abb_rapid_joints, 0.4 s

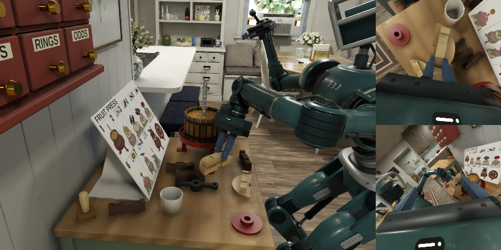R joints 39 64 26 104 -41 86 4, 325 -322 446, 30 95 -7, 86 -30 -41, 110. L joints 104 41 -97 111 -101 98 115, 472 205 133, 28 30 -91, 73 -69 0, 19. Torso joints 268. Base. Camera 520 965 550, 7 -92 -40, -100 -8 2
T_ROB_R: MoveAbsJ [38.8,64.0,26.2,104.2,-41.1,85.6,4.1], vmax, fine, tool0;
T_ROB_R: g_MoveTo 110.0;
T_ROB_L: MoveAbsJ [103.9,41.0,-97.3,111.3,-101.2,98.5,115.0], vmax, fine, tool0;
T_ROB_L: g_MoveTo 19.5;
Set_torso [267.7];
Set_base [0.0,0.0,0.0];

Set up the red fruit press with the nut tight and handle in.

T_ROB_R: MoveAbsJ [38.7,64.0,26.3,104.2,-41.1,85.6,4.2], vmax, fine, tool0;
T_ROB_L: MoveAbsJ [106.0,41.4,-94.1,114.7,-100.0,95.7,100.4], vmax, fine, tool0;
T_ROB_L: g_MoveTo 0.0;
